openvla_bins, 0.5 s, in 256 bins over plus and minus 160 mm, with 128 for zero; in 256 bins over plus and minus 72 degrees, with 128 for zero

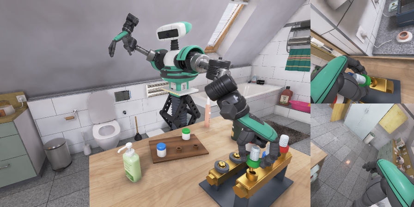R -212 -309 896, 7 94 34, -88 21 -41, 96, tips 15 -12 123, 21 106 124, 4 106 125, -13 107 122, -28 104 102. L 274 155 395, 5 94 34, -91 -10 39, 25, tips 15 -25 124, 24 -64 125, 6 -65 125, -10 -43 56, -22 -42 51. Base. Camera 1393, -7 -94 -34

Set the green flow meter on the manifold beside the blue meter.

128 128 128 128 128 128 255 128 128 128 128 128 128 128 128 128 128 128 128 128 128 128 128 129 127 128 127 128 25 129 125 127 127 129 128 128 129 128 128 128 128 128 128 128 128 128 128
